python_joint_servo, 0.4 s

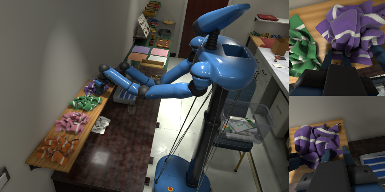R joints -16 41 87 -12 -86 12, 754 -70 320, 69 -1 -72, -1 -100 1, 37. L joints -11 61 55 3 -102 -11, 755 69 310, 23 -10 -97, -40 -92 0, 31. Torso joints 790. Base. Camera 269 1367 1247, 9 -82 -57, -98 -16 7
right.servo_j([-0.278, 0.719, 1.515, -0.201, -1.493, 0.217])
right.gripper.move(0.037)
left.servo_j([-0.198, 1.067, 0.957, 0.050, -1.780, -0.195])
left.gripper.move(0.031)
torso.move(0.790)
base.move(0.000, 0.000, 0.000)

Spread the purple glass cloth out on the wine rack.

right.servo_j([-0.271, 0.729, 1.465, -0.197, -1.452, 0.220])
left.servo_j([-0.199, 1.063, 0.957, 0.050, -1.777, -0.194])
